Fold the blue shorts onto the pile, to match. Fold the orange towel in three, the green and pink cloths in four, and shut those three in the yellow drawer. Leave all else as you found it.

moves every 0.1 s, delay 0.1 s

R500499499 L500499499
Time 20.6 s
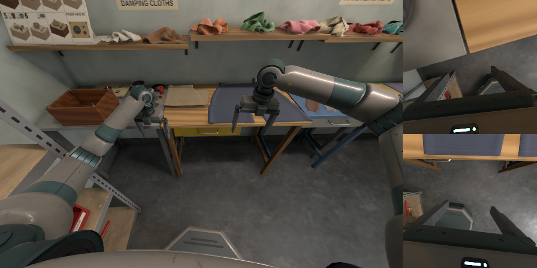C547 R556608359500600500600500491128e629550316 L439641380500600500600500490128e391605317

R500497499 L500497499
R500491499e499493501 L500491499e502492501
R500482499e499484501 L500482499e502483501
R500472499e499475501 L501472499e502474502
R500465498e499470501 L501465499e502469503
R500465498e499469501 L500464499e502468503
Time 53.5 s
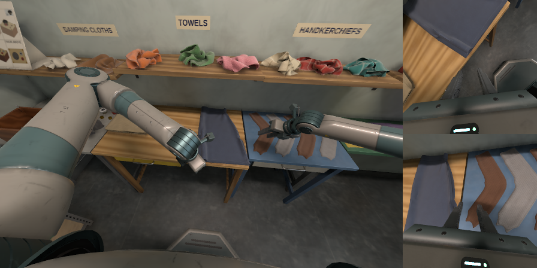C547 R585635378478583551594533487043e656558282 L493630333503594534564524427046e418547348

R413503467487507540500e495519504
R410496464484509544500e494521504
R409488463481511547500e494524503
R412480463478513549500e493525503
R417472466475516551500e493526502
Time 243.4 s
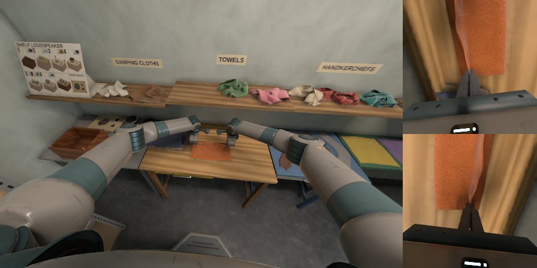C547 R550693403502598521509479597003e593594322 L492693408502598521491521403003e433596337

L500499499
hold
hold
R500498503500500500513 L501497504500500500513
R501497508501500500529 L501496508501500500529
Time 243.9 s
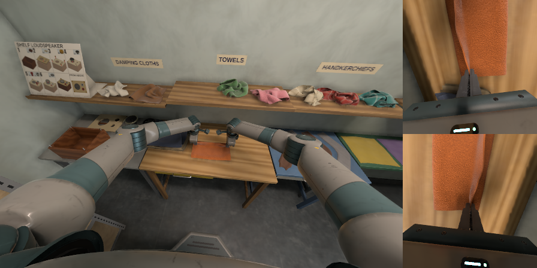C547 R550693403502598521509479597008e592594323 L492693408502598521491521403003e434596338

R501496510 L501496510
R501497508502500499500 L500497508502500500500
R500497504
R500498502 L500498502
R501498505504500500500 L500498504504500500500
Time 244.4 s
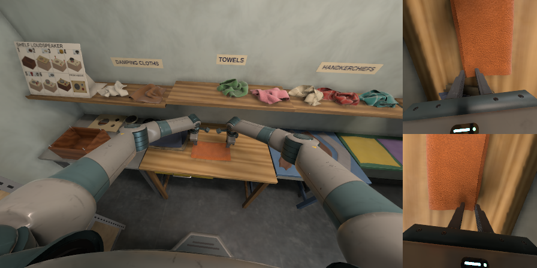C547 R550692406502597522509478597032e590594323 L492692412502597522491522403032e436595338

R501498509507500500500 L501498509507500499500
R502498516509500499500 L501498516509500499500e504500501
R502497520510500499500e492500503 L502497521510500499500e507500501
R502497521510500499500 L502496521511500499500e508500501
R502496518511500499500 L502496518511500499500
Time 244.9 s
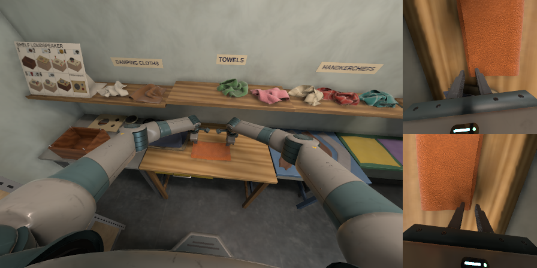C547 R551692412503595531509469595032e590594324 L493692417503595531491531405032e436595338

R501492511511500499500 L501493510510500499500
R500487503511500499500 L500488503510500499500
R499480497510500499500 L500480497510500499500
R499474494510500499500 L499474493510500499500
R499469492509500499500 L499469492510500499500
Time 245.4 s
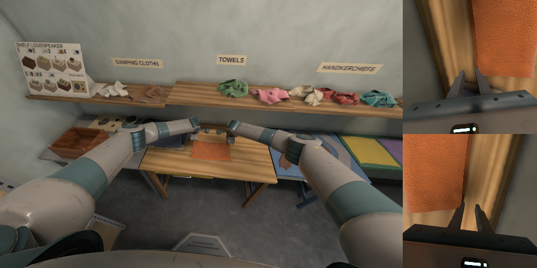C547 R551689415504590543508456590032e594594322 L493689421504590543492543410032e432595338

R500467491509500500500 L498468490509500499500
R501467489509501500500 L498468489509499498500
R502469487508502501503 L498468488508498497503
R505469484508503502500 L496468486507497496500e476493498
R508469482508503502500 L494468484507497496500
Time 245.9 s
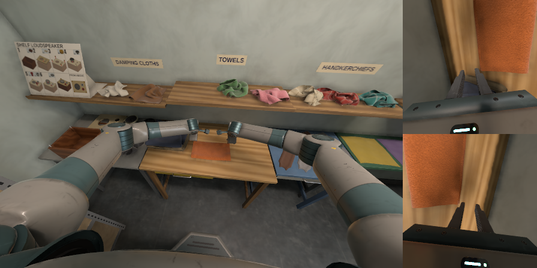C547 R551677412505584554509446583035e605591319 L493677417505584554494554416034e421593337

R512468479508503502500e531492487 L492468481507497497500
R516468476507503502500 L490468478507497497500
R520467474507504502500 L488467476507496497500
R523466471507504503503 L486466475507496496503
R526465468507504503500 L485465472507496496500
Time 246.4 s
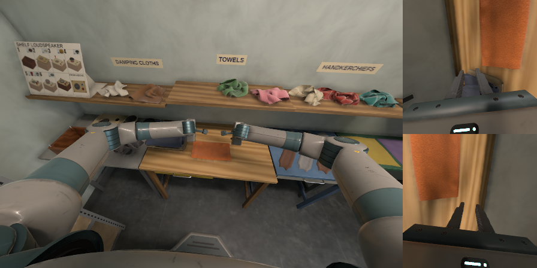C547 R556665404505578562514438577035e618587313 L489664410506578562500562422035e409590335

R529464466507503502500 L483465471507497496500
R531464463507503502500 L481464468507497497500
R533464461508503502500 L480464466507497497500e471493488
R535463459508504502500 L479462464507496497500e471491488
R534464460507504502503 L480464465506496497503
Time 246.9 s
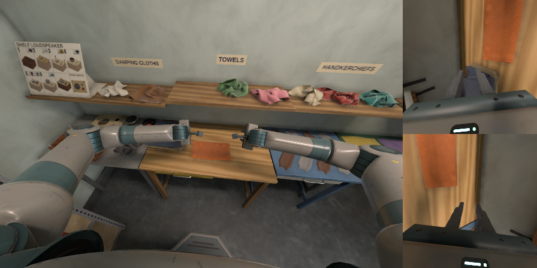C547 R569649389506571570520430569038e638583298 L482649397507571571507570429038e394588329

R526473470505503501500 L485473474504497497500
L491485485
R505494493
hold
R500499499500500500500 L499499500
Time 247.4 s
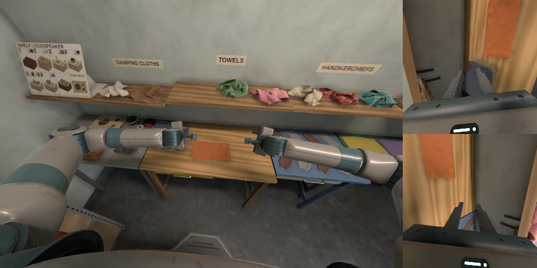C547 R577642381507567574523427564041e645581291 L477642390507567574512573433041e389587327

hold
hold
hold
hold
hold
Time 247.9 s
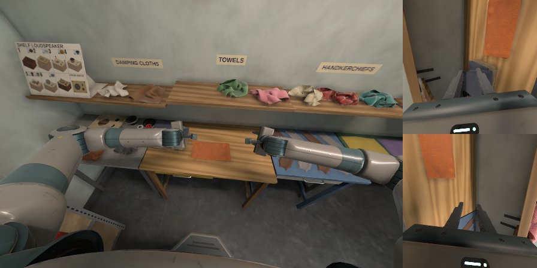C547 R577641381507567574523427564041e645580291 L477641390507567574512573433041e389587327

hold
hold
L497485496500501501500
L494471494499502502497
L490458494498503503500
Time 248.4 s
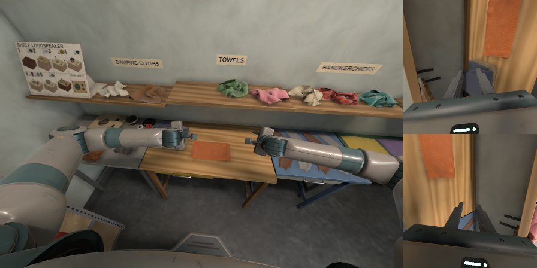C547 R577642381507567574523427564041e645581291 L477641390507567574511573433041e389587327

L488454494497503504500
L487453496497503503500
L487452497497502503500e490465505
L487452498497502503500
L486450499497502503500
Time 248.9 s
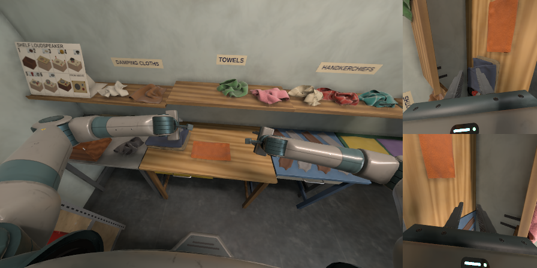C547 R577642381507567574523427564041e646581291 L473624388507570571506571430038e384575328

L486450500496503501500
L484450501495503498497
L483449503494504495500
L482448505493504494500
L481448507493504493500
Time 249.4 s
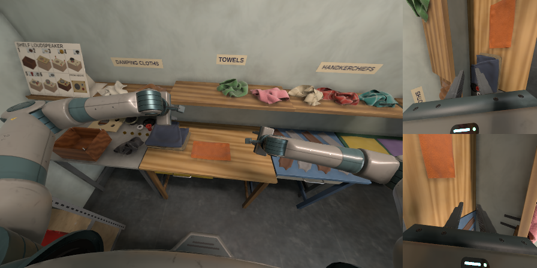C547 R577641381507567574523427564041e646580291 L466602389511574566503566425035e376559325

L481447509493504493500e480468486
Re499497503 L480447511494504493500
L481448512494503494500
L486462509496502495500
L492478504
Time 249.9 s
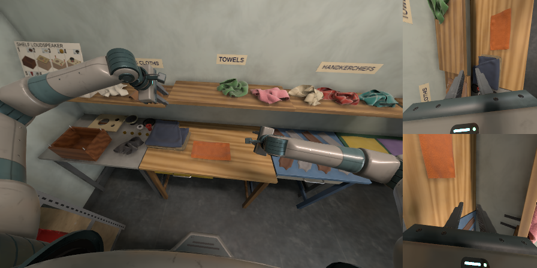C547 R577641381507567574523427564041e646580291 L460584393520578559504559420035e370549321

L497491501499501499500
hold
hold
hold
B501497500
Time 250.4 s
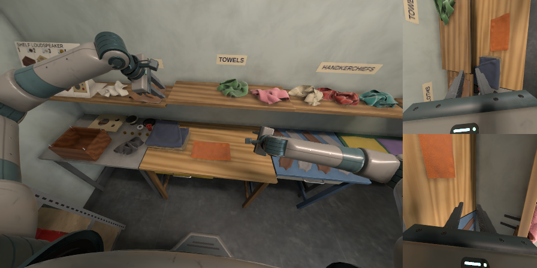C547 R577641381507567574523427564041e646580291 L458579394522579557505557418035e368546320

B504489500
B508477500
B512465500
B515454500
L506499499 B518445500
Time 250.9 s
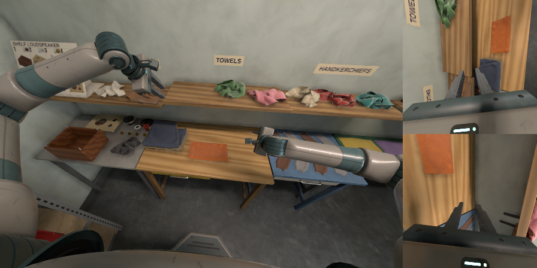C547 R578641381508567574523427564041e651580292 L459579395523579557505557418035e374546322

B519440500
B520438500
B520438500
B520440500
B518445499
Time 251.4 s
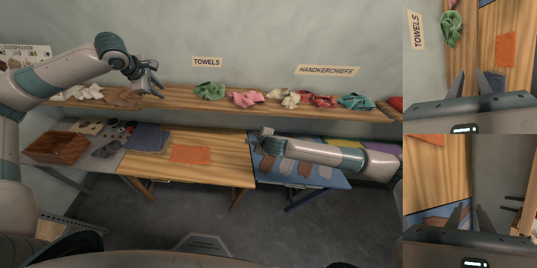C547 R577641381507567574523427564041e645580291 L457579394522579557505557418035e368546320

B516453499
B512463500
B508475500
B504488500
hold
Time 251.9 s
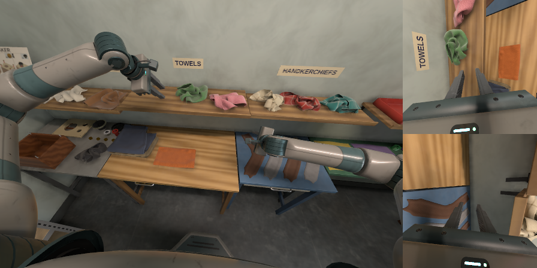C547 R576642380507567574524427564041e644580291 L457579394522579557504557418035e366546319

hold
hold
R502500500
hold
hold
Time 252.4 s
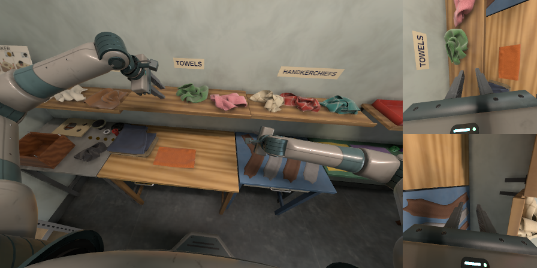C547 R577641381507567574523427564041e646580291 L458579394522579557505557418035e369546320

hold
hold
L495499512496502495500
L493500525491504491500
L492500537487505487500
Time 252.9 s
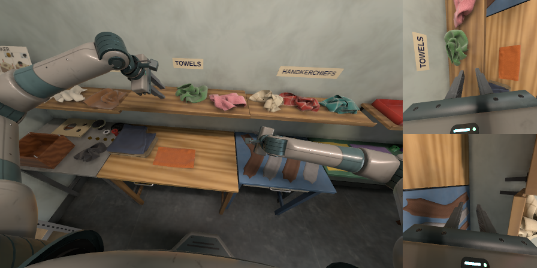C547 R577641381507567574523427564041e646580291 L458579395523579556505557418035e368547320

L494501540486506485500
L496500539486506485500
L497501537486506485497
L499501535486506485500
L500502534486506485500
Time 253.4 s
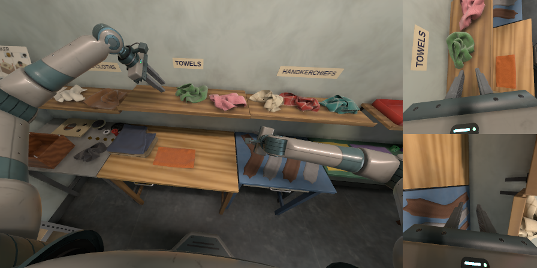C547 R577641381507567574523427564041e646580291 L455580410542583537507538408032e373549323

L502503534486506485500
L503504533487505486500
L506507530491504490500
L509510528495502494500
L514515526
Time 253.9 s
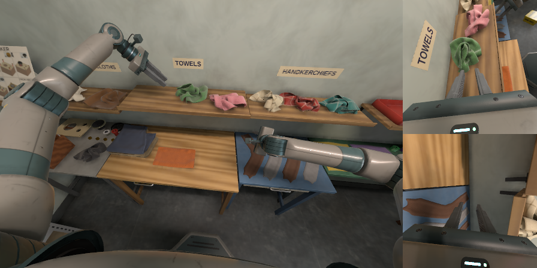C547 R577641381507567574523427564041e646580291 L455581424560578518504519402032e387552334

L517516524
L514513516
hold
hold
hold
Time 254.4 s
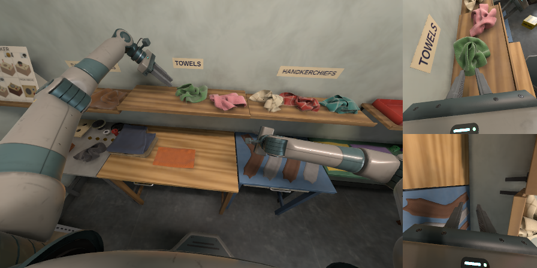C547 R577641380507567574523427564041e645580291 L460587432562577515504517401032e399552340

hold
L500499499
hold
hold
L500502499507499498500e487507494
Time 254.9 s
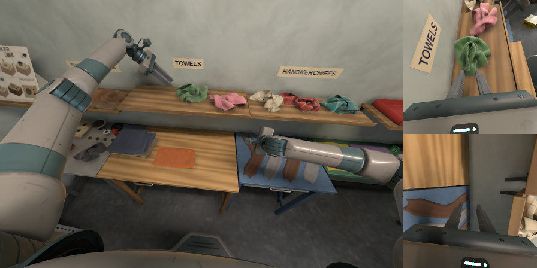C547 R577641380507567574523427564041e646580291 L461587433562577516504517402032e399553340

L501504499514498497497
L500507498519497495500
L501506498521497494500
L502506499521497493500
L505506500522497493500
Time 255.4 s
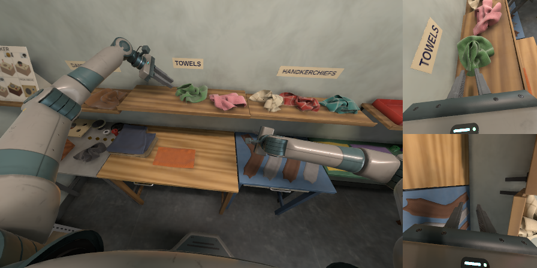C547 R577641380507567574523427564041e646579291 L461589433564569532508536407029e386561332

L506506501522497493500
L506506501521497494500
L506505501515498495500
L507506502509499497500
L509506504
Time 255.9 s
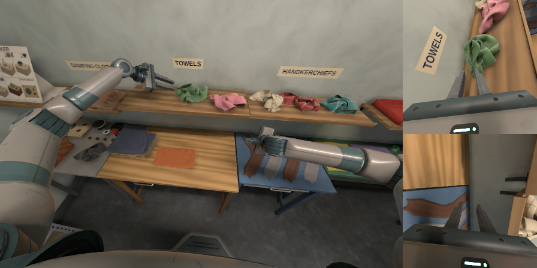C547 R577641381507567574523427564041e646579291 L463592434567554550515557419029e379570325

L511506506
L511506507
L510505507
L509504506e512499509
L507503506
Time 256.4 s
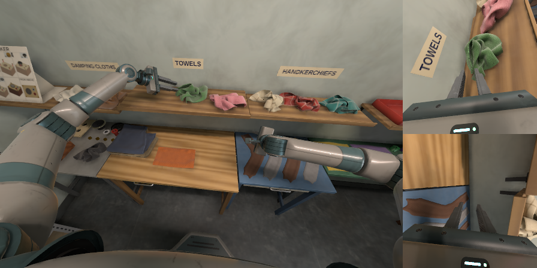C547 R577641381507567574523427564041e646580291 L467595437568552552516559421029e382573327

L506502506
L506501505
L506501505
L504500505
L502500503
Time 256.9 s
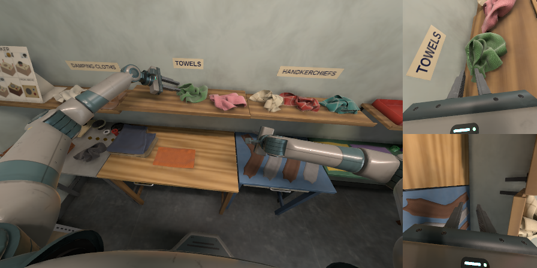C547 R577641381507567574523427564041e646580291 L469596440568551552516559421029e384572329

hold
hold
L500498499500500500497
hold
hold
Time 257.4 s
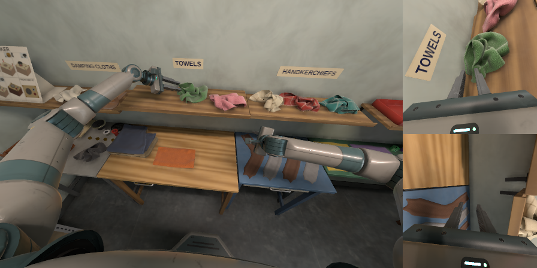C547 R577641381507567574523427564041e646580291 L470597441568552552516559421026e385572330

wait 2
L500499498
L500498498
L501494500
L501490502
L501488504
L501491504
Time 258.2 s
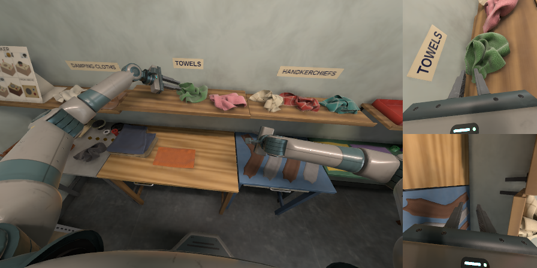C547 R577641381507567574523427564041e646580291 L470595441568552552516559421026e386571330

L501495503498500503500
L502498502496500505500
L502501502495500507500
L502505502494499508500
L503508501494500509500
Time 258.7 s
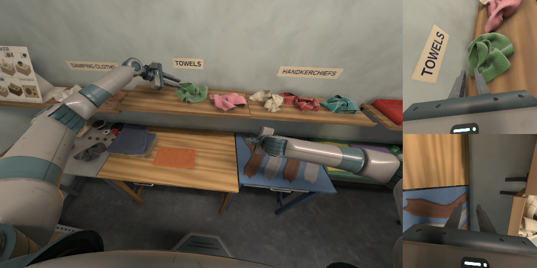C547 R577641381507567574523427564041e646580291 L470594443565557550513557419026e390568334

L503511501494500509500
L502509500
hold
hold
hold
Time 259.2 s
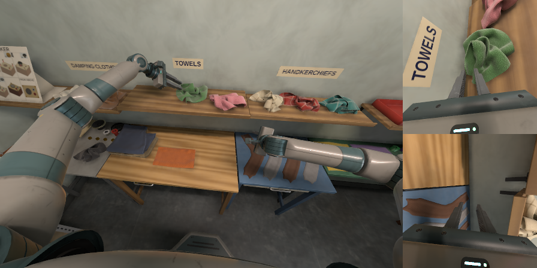C547 R577641380507567574523427564041e645580291 L471598444560565546508553415026e394565336

hold
L500498498
L500496498
L500493499
L499491499
L499491499
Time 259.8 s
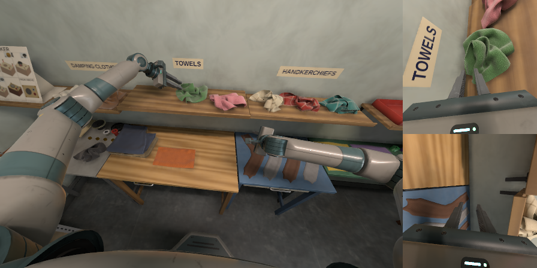C547 R577641380507567574523427564041e646580291 L471597444560565546508553415026e394565336

L499493500
L499495501
L500497504
L500499506
L501500506
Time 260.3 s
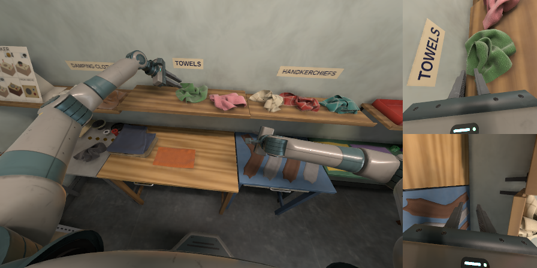C547 R577641380507567574523427564041e646580291 L471595445560565546508553415026e394564337

hold
hold
hold
hold
hold
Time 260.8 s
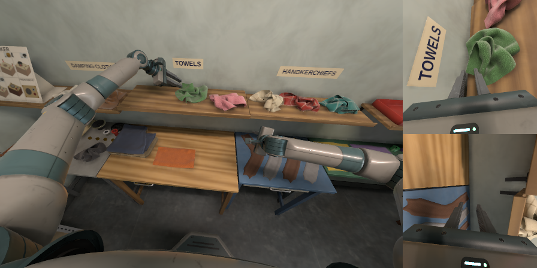C547 R577641380507567574523427564041e646580291 L471595447560565546508553415026e396564338

L496498498495497496503
L493497497491494492500
L491496497487492488500
L491496497486491487500
L492496497486491486500
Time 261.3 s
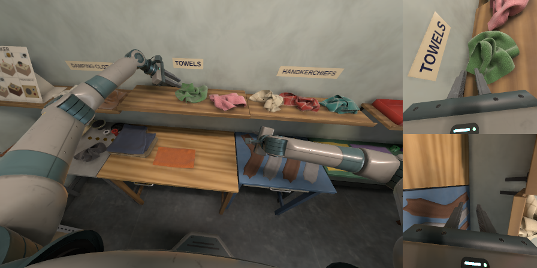C547 R577641380507567574523427564041e646580291 L469595446563564544517543412029e396564338

L493497497486491486500
L494497497486491486500
L495498498485491486503
L497498498485491486500e506501502
L498498498485491486500
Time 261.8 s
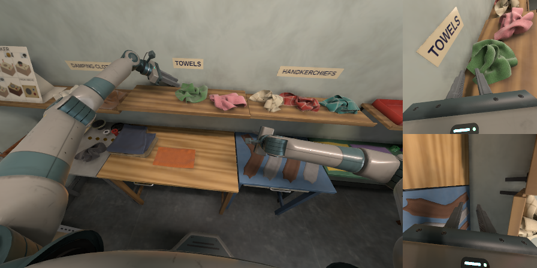C547 R577641380507567574523427564041e646580291 L467594446570560540535520408032e396565337

L499498498486491486500
L499498498486490486500
L501499498486491486500
L502500499486491486500
L503500499486491486500
